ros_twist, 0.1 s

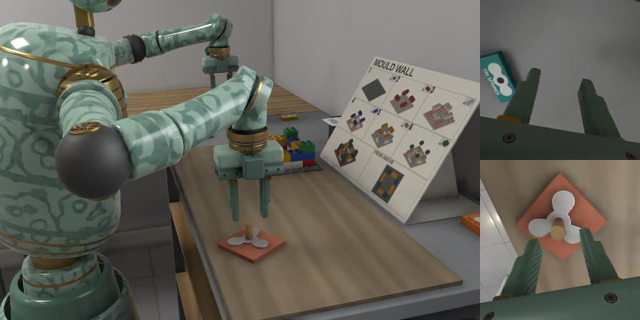R 344 -420 80, 0 0 -100, 99 -14 0, 41. L 560 366 115, 0 -1 -100, 99 -14 1, 41. Base. Camera 63 -1149 459, 32 88 -34, 93 -35 -3

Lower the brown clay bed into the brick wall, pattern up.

right_twist: {linear: {x: -0.006, y: 0.000, z: -0.082}, angular: {x: 0.00, y: 0.00, z: 0.00}}
right_gripper: {position: 0.041}
left_twist: {linear: {x: 0.000, y: 0.000, z: 0.000}, angular: {x: 0.00, y: 0.00, z: 0.00}}
left_gripper: {position: 0.041}
cmd_vel: {linear: {x: 0.000, y: 0.000}, angular: {z: 0.00}}
